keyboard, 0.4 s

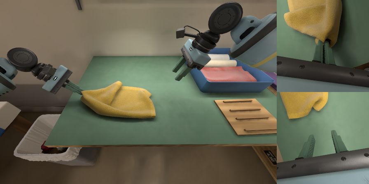R 163 271 349, -36 93 4, 0 -5 100, 43. L -269 356 326, 64 77 0, -54 44 -72, 3. Base. Head 0 48. Camera 414, 0 74 67, 100 0 0

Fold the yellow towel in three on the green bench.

R> a45 f35 w14 l5 z3
